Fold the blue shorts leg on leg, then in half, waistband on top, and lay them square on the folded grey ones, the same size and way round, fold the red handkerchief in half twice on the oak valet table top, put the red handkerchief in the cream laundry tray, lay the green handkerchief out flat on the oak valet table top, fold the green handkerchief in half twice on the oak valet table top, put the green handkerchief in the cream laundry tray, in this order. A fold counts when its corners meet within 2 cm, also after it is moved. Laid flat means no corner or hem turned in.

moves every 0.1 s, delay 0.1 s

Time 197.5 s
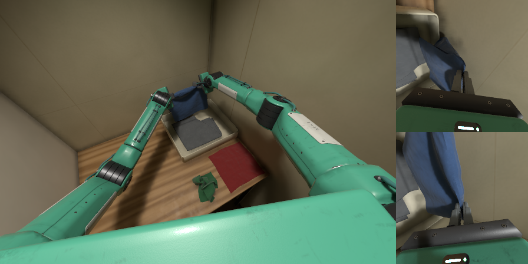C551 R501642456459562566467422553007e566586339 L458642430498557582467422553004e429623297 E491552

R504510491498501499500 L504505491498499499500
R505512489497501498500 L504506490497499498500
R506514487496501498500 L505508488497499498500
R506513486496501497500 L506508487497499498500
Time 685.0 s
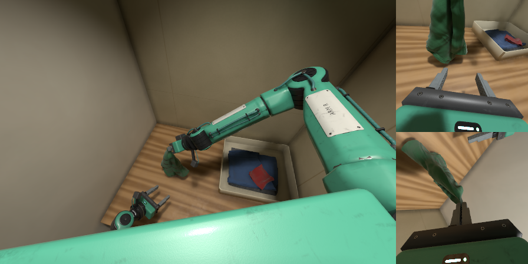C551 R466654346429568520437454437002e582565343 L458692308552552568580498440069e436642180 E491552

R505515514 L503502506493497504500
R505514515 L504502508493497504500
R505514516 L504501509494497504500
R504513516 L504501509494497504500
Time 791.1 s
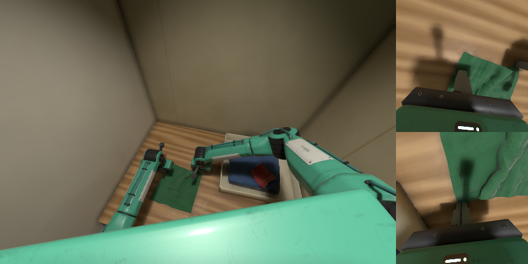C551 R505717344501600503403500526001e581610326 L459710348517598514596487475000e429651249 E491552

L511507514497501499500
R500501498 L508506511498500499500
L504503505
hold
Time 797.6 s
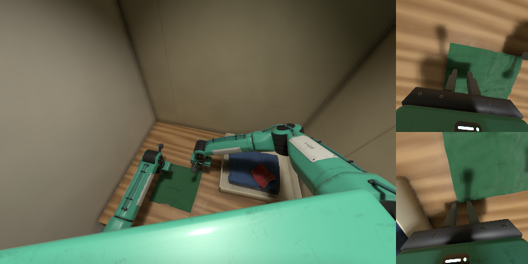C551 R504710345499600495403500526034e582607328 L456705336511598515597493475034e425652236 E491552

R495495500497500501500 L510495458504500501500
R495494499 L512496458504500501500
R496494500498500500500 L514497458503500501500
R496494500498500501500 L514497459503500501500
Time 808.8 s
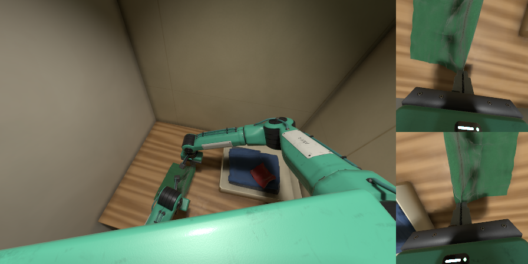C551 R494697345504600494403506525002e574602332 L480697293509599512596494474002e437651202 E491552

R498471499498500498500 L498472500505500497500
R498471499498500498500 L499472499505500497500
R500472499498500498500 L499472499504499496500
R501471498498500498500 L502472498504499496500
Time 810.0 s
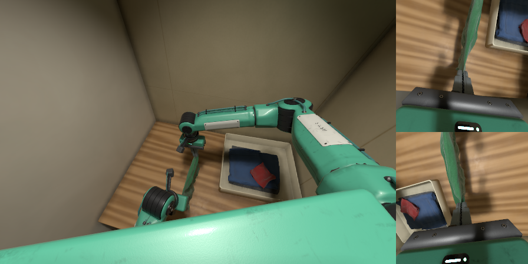C551 R498664344512598487404515525002e580586338 L485665292521594527596486475002e440650198 E491552

Re499496501
hold
hold
L499500498
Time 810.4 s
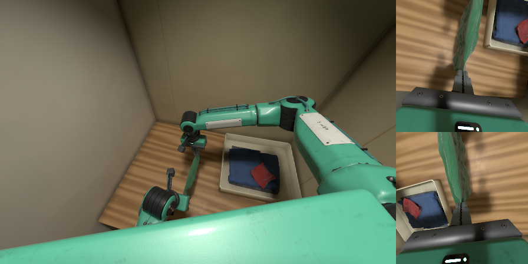C551 R499663343512598487404515525002e582585338 L486664292522594528596485475002e441650198 E491552

R500499499
L500499498
L500499498
hold
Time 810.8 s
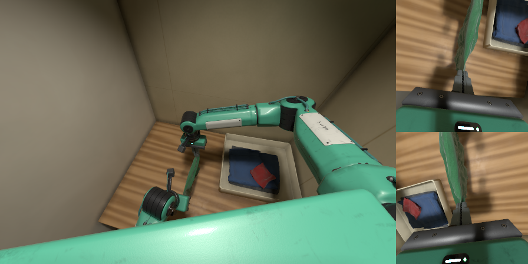C551 R499664343512598487404515525002e582585338 L486664292522594528596485475002e441650198 E491552

hold
hold
hold
hold
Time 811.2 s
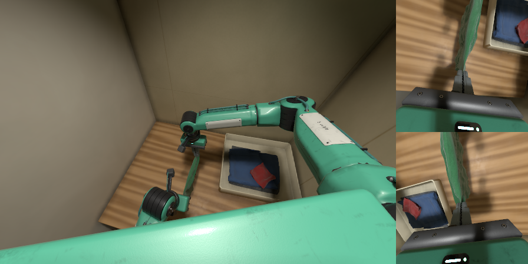C551 R499664343512598487404515525002e582585338 L486664291522594528596485475002e441650198 E491552

hold
hold
hold
hold
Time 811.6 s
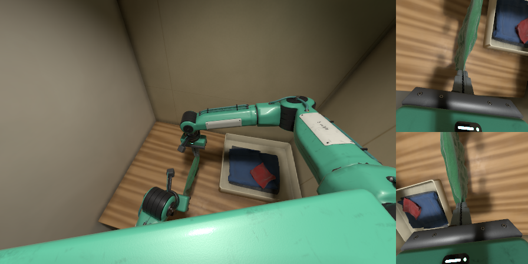C551 R499664343512598487404515525002e582585338 L486664291522594528596485475002e441650198 E491552

hold
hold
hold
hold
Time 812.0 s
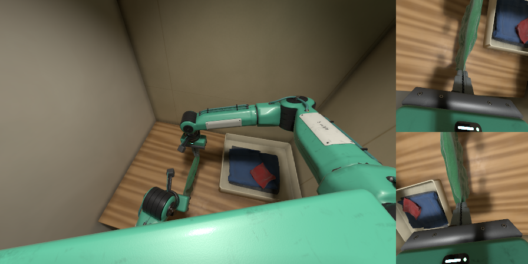C551 R499664343512598487404515525002e582585338 L486664291522594528596485475002e441650198 E491552

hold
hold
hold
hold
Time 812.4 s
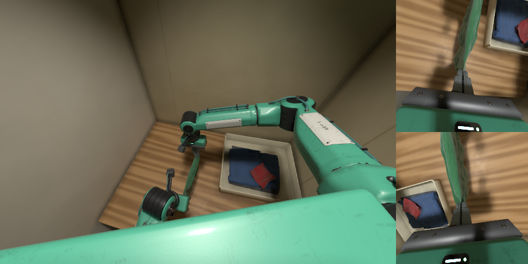C551 R499664343512598487404515525002e582585338 L486664291522594528596485475002e441650198 E491552

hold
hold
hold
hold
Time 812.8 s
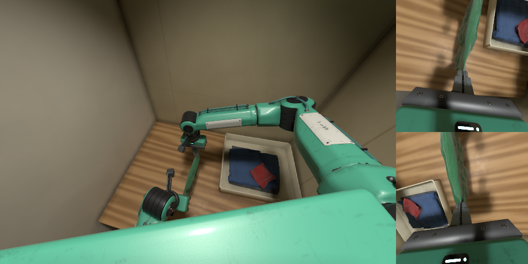C551 R499664343512598487404515525002e582585338 L486664291522594528596485475002e441650198 E491552

R499503499 L499504499500500501500
R497508500500500501500 L497508500499500502500
R495513501500500502500 L495512501499501502500
R492514502500500503500 L492514503499501503500
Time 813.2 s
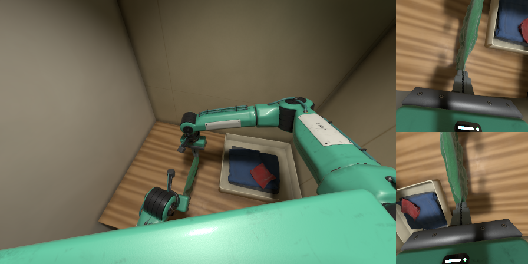C551 R498667344511599487404514525002e581587338 L485667292520594527596487475002e439650198 E491552

R488513502 L488514503498500503500
R485510503501500501500 L485510503
R483508503501500501500 L482508503499500501500
R482507503 L481507503499501501500
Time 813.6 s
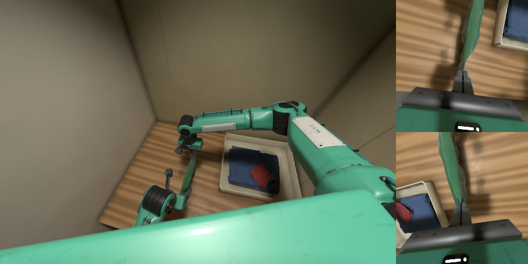C551 R492672345508599487404512525002e576590337 L479672294517595525596489475002e436650199 E491552

R482506504501500501500 L482506504499501501500
R482506504 L483507504499500502500
R483507504501500502500 L483508504
R483509504502500502500 L483509504499500502500
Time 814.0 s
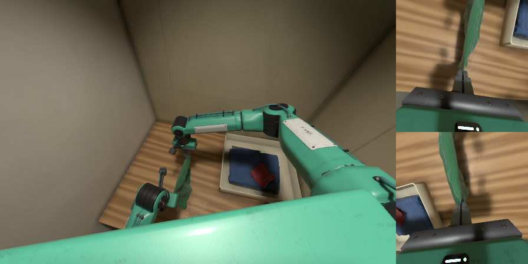C551 R485675347507599488404510525002e569593337 L472675296516596523596491474002e431650200 E491552

R483510504502500502500 L483510503499500502500
R484510503502500502500 L484510503499500503500
R484510503 L484510503499500503500
R485510504502499502500 L485511503499500502500
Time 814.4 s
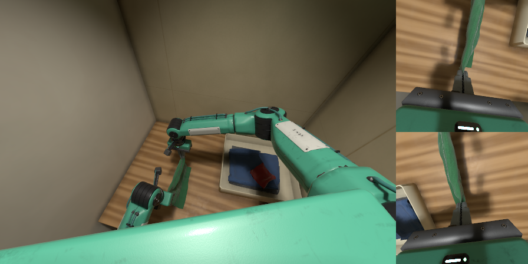C551 R479679349505599490404507526002e564595336 L465679297512597522596493474002e428650201 E491552

R484511504 L484511503499500502500
R485511503502500502500e483504498 L484511504499500502500
R485511503502500502500 L485511503499500503500
R485511504502500502500 L485511503499500503500
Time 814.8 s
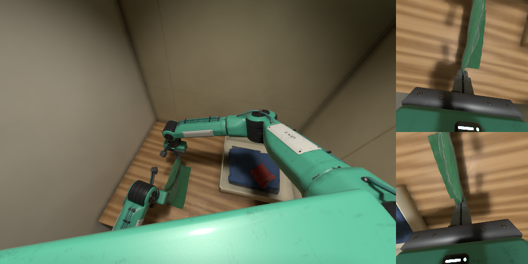C551 R472684351502600492403504525002e556597335 L458684299509598520597496474002e424650202 E491552

R485511503502500502500 L485511503499500502500
R486511503 L485511504499500502500
R487510503501500501500 L487511503499500502500
R489509502501500502500 L489509502499500502500
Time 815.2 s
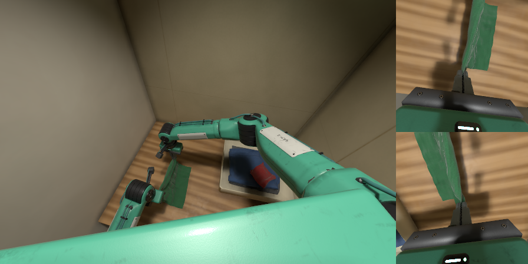C551 R466689352501600494403502525002e550600333 L452689301506598518597498474002e421649203 E491552

R492506502 L491507501
R495505501501500501500 L494505501500500501500
R497502500 L498502500500500501500
R500500499501500500500
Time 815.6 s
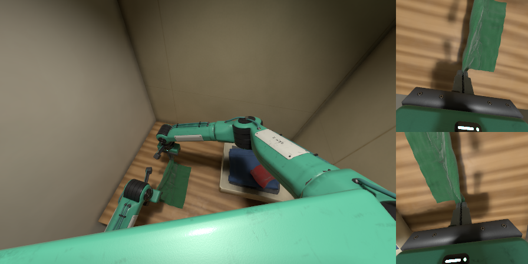C551 R462692353499600495403500525002e546602331 L449692302505598517597500474002e419649204 E491552

hold
hold
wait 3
R502499499 L502499500
hold
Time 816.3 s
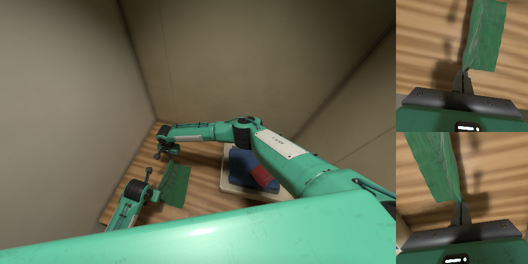C551 R462692353499600495403500525002e546602331 L449692302504598517597500474002e419649204 E491552

hold
hold
R498502500500499500500 L499500500500499500500
R494504501500498500500 L497501500499498500500
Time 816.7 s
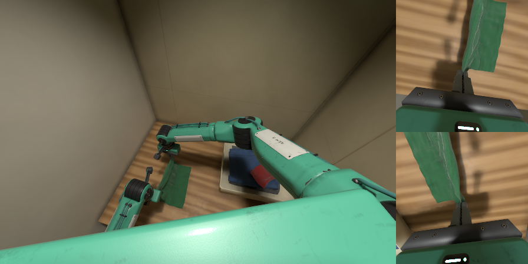C551 R462692353499600495403500525002e545602331 L449692302504598517597500475002e419649204 E491552

R491507502501497500500 L497503501499497500500
R490510503501496500500 L497505501499496500500
R493513502501495499500 L499508500498495499500
R496514500501495498500 L501511498497495498500
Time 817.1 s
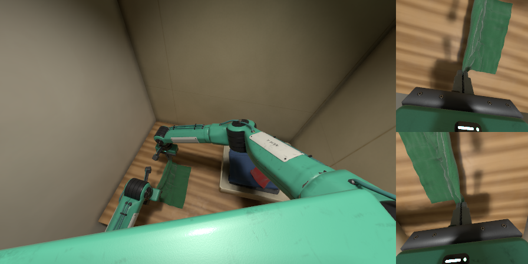C551 R459696354500600495402501520002e541603329 L448694303504599516598499479002e420650205 E491552

R502513499501497497500 L506513497497497495500
R506511497500499496500 L511514496497499493500
R509510496499500495500 L514514495497500492500
R510509496499500494500 L514513495497500492500
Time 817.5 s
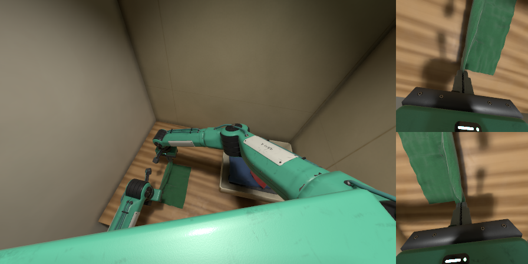C551 R459702354505600496402506517002e535606326 L450700302511599511598491483002e423650205 E491552

R511509497499500493500 L514512494497500492500
R512509497499500492500 L515511495498500492500
R512509496499500492500 L517511495498500492500
R514508496499500492500 L517510495498500492500
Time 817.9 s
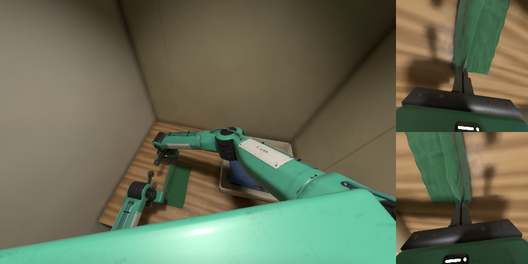C551 R464706352516599494403516517002e531607323 L456705300523597508596479484002e425650205 E491552

R513507496499500493500 L518510495498501493500
R514506497499500494500 L517509496498501494500
R513506497500500495500 L516507496498501496500
R512505497500500496500 L514505497498500497500
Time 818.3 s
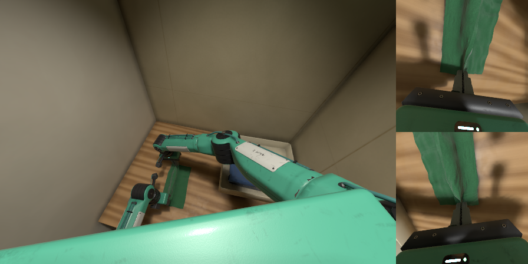C551 R470710351526596492405527516002e528609321 L464710298533594504593468484002e428651205 E491552

R510503497 L512504497498500498500
R508501499500500498500 L509503498
L505501499500500499500
R502499499
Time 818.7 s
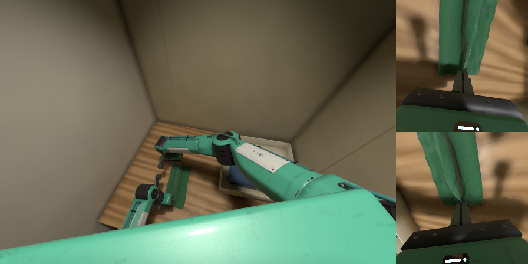C551 R472712351529595492406530516002e528610320 L467711298535594502593466484002e430651206 E491552

hold
R501499499
hold
R501501499 L500501499499500501500
R501502499 L500503499498501501500
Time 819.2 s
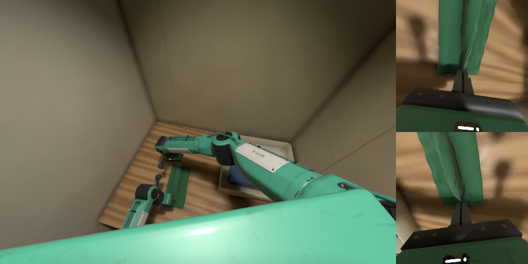C551 R472712351529595492406530516002e528610320 L467711298535594502593466484002e430651205 E491552

R501504500 L500505500498501500500
R501505500501499501500 L500506501498501501500
R501506499502499504500e505500502 L500506500498501505500e506502507
R501505499502500507500 L501505499499501509500
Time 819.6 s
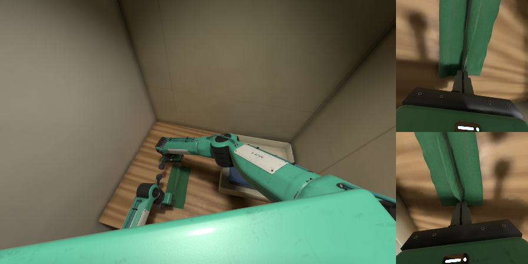C551 R472714351528596493405529516002e527611319 L467714298533594499593467484002e430652208 E491552

R502504499502500508500 L503504499500501511500
R503503499502500509500 L502504499500500512500
R502502499503500510500 L502502499500500512500
R502502499503500511500 L502501499501500512500
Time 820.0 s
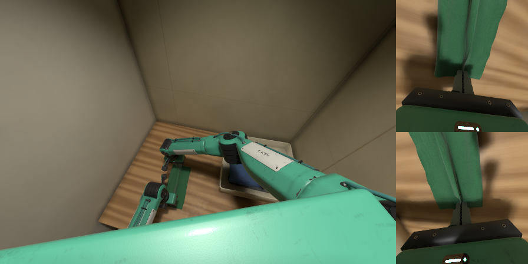C551 R473716351516599496403517516002e535611322 L467716298518598498597482484002e433652209 E491552

R502502498502500510500 L502501499501500511500
R502501499502500509500 L501500499501500510500
R501500499501500507500 L501500499501500508500
R501499499501500505500 L501499499500501505500
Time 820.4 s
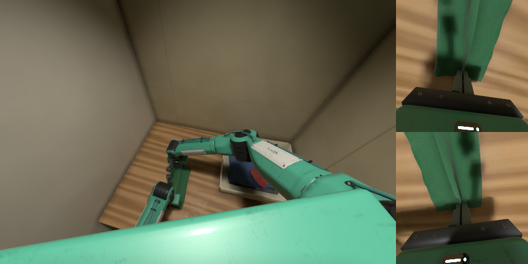C551 R473717351501600499401502517002e547612325 L467716298502600500599498483002e435653211 E491552

L500499499500500503500
L500499500500500501500
L501500499
hold
hold
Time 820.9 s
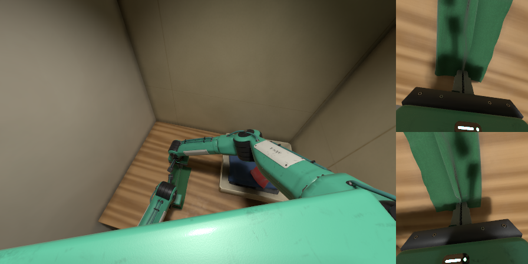C551 R473717351499600500401499517002e548612325 L468716298500600499599500483002e436653211 E491552

hold
R501500499
L500500499
L500501499
R500500499 L500502499
R500501499 L500502499
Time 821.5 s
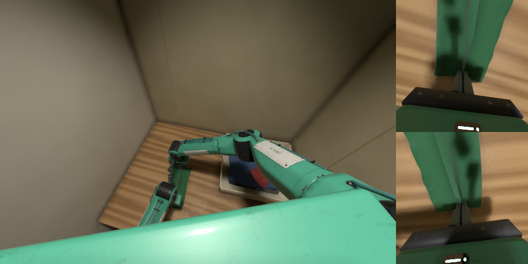C551 R473717351499600500401499517002e548612325 L468717298500600499599500483002e436653211 E491552

hold
L500501499
L501502499
R502500499500500500510 L502502499500500500510
R504500499 L504501498
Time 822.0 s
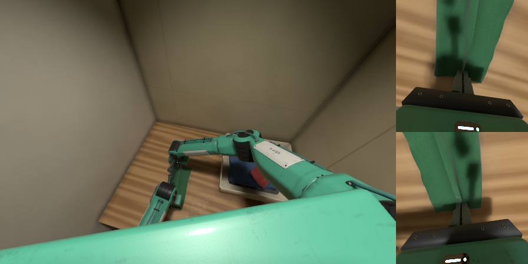C551 R473717351499600500401499517006e548613325 L468717298500600500599500483003e436653212 E491552

R506500499500500500506 L505501498500500500506
R506500498 L506501498
R505500498500500500506 L505501498500500500507
R504499498 L505501498
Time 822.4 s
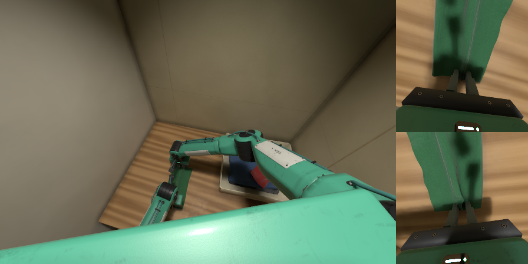C551 R475717350499600500401499517018e550613325 L469717298500600500599500483017e437653211 E491552

R504499499500500500506 L504501498500500500506
R504500499 L505501498
R504500499500500500505 L505501498500500500505
R504499498 L504501498
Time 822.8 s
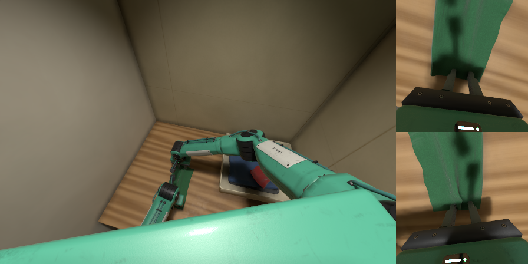C551 R476718350499600500401500517035e552613325 L471717298500600500599500483034e438653211 E491552

R503498498 L503500498
R501497499 L502498499
hold
R500500500
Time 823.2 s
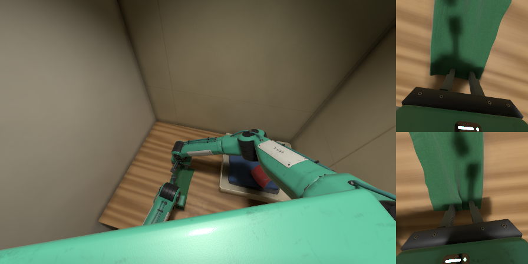C551 R477717350500600500401500517035e553612326 L472717297500600500599500483035e438653211 E491552

L500501499
hold
hold
hold
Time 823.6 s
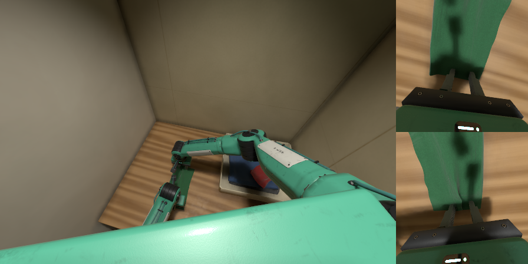C551 R477717350500600500401500517035e552613325 L472717297500600500599500483035e438653211 E491552

R500500499
R500501499
hold
R501502498
hold
R501501499
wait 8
R500502499
hold
R501502498501500500505
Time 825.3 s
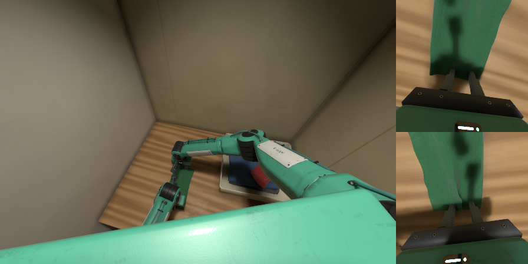C551 R477718350500600500401500517035e552613326 L472717297500600500599500483035e438653211 E491552

R502502498
R504502498500502499507
R505502497500503499500
R506501497500503500508
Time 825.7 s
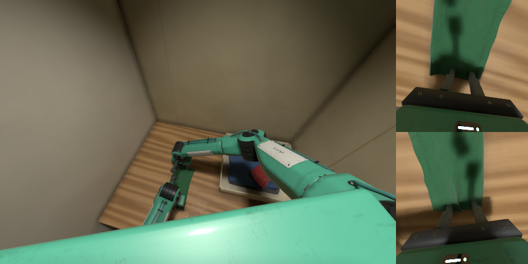C551 R477718350500600500402500519047e553613325 L472717297500600500599500483035e438653211 E491552

R506501497500503500500
R505502498500503500507
R505502497500503500500
R505502497500503500506
